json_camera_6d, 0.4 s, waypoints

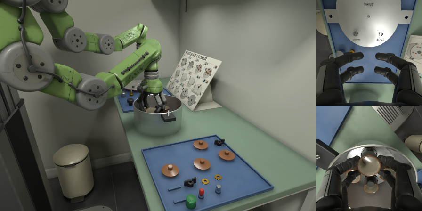R -27 24 844, 0 92 40, -87 -20 46, 39, tips 18 -28 146, 18 27 146, -18 26 146, -18 -27 146. L -106 -216 1269, 0 91 40, 95 -12 27, 24, tips 18 20 131, 18 -20 131, -18 -20 131, -18 20 131. Base. Camera 465, -1 -91 -41
{"right": {"position": [-0.027, 0.024, 0.844], "rotation": [-0.498, 0.350, -0.793, -0.867, -0.198, 0.457], "gripper": 0.039, "thumb": [0.018, -0.028, 0.146], "index": [0.018, 0.027, 0.146], "middle": [-0.018, 0.026, 0.146], "ring": [-0.018, -0.027, 0.146]}, "left": {"position": [-0.106, -0.216, 1.269], "rotation": [-0.297, -0.385, 0.874, 0.955, -0.122, 0.271], "gripper": 0.024, "thumb": [0.018, 0.020, 0.131], "index": [0.018, -0.020, 0.131], "middle": [-0.018, -0.020, 0.131], "ring": [-0.018, 0.020, 0.131]}, "base": [0.000, 0.000, 0.000]}

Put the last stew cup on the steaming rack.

{"right": {"position": [-0.028, 0.042, 0.849], "rotation": [-0.499, 0.350, -0.793, -0.867, -0.198, 0.458], "gripper": 0.024, "thumb": [0.018, -0.012, 0.141], "index": [0.019, 0.004, 0.138], "middle": [-0.017, 0.006, 0.139], "ring": [-0.017, -0.006, 0.140]}, "left": {"position": [-0.106, -0.216, 1.268], "rotation": [-0.297, -0.385, 0.874, 0.955, -0.123, 0.271], "gripper": 0.024, "thumb": [0.018, 0.020, 0.131], "index": [0.018, -0.021, 0.131], "middle": [-0.018, -0.021, 0.131], "ring": [-0.018, 0.020, 0.130]}, "base": [0.000, 0.000, 0.000]}
